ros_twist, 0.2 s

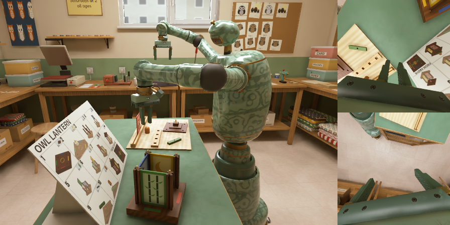R 505 -341 396, 1 2 -100, 82 57 2, 110. L 478 383 174, 0 1 -100, 74 68 0, 22. Base. Camera 289 1186 481, 11 -94 -31, -99 -11 0

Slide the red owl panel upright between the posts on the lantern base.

right_twist: {linear: {x: 0.000, y: 0.000, z: 0.000}, angular: {x: 0.00, y: 0.00, z: 0.00}}
right_gripper: {position: 0.110}
left_twist: {linear: {x: 0.110, y: -0.241, z: -0.006}, angular: {x: 0.00, y: 0.01, z: -0.77}}
left_gripper: {position: 0.022}
cmd_vel: {linear: {x: 0.000, y: 0.000}, angular: {z: 0.00}}
